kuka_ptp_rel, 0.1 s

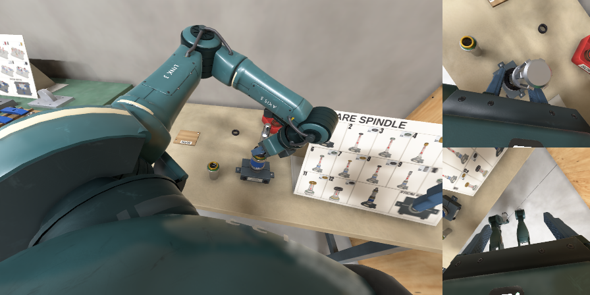R joints 110 44 -89 113 -71 98 -109, 387 -155 274, 0 0 -100, 0 -100 0, 110. L joints 104 30 -113 112 -97 103 158, 421 212 144, 10 55 -83, 98 -18 0, 46. Torso joints 337. Base. Head 46 46. Camera 85 58 506, 48 50 -72, 72 -69 0

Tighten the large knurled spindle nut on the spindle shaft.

L: PTP_REL {A1 0.82, A2 1.96, A3 -0.87, A4 4.19, A5 -4.44, A6 -2.34, A7 -6.04}
L: GRIP(35.7)
